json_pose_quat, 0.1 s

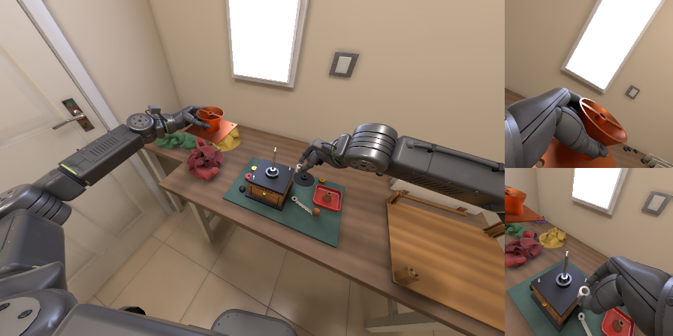R 503 -62 233, 0 43 -90, 100 0 0, 5, tips 13 26 104, 14 50 106, 5 38 53, -8 35 47, -18 35 43. L 626 250 291, 15 -96 -23, -98 -12 -15, 61, tips 12 -1 105, 17 -81 106, 3 -68 106, -10 -69 102, -24 -89 85. Base. Camera 134 15 573, 70 12 -70, 18 -98 0
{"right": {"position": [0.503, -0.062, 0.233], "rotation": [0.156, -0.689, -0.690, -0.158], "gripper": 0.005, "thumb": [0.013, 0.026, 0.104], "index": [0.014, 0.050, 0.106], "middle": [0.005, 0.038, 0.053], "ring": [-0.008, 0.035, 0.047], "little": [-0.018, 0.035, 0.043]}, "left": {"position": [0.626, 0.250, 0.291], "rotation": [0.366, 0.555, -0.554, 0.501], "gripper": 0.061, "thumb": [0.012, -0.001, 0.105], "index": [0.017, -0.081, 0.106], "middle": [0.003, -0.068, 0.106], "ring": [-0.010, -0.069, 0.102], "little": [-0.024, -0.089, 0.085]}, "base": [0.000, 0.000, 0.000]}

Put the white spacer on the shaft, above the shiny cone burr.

{"right": {"position": [0.532, -0.036, 0.256], "rotation": [0.157, -0.688, -0.691, -0.158], "gripper": 0.000, "thumb": [0.014, 0.040, 0.100], "index": [0.016, 0.036, 0.100], "little": [-0.018, 0.034, 0.043]}, "left": {"gripper": 0.045, "thumb": [0.013, -0.017, 0.105], "index": [0.018, -0.078, 0.107], "middle": [0.004, -0.055, 0.103], "little": [-0.024, -0.088, 0.085]}}
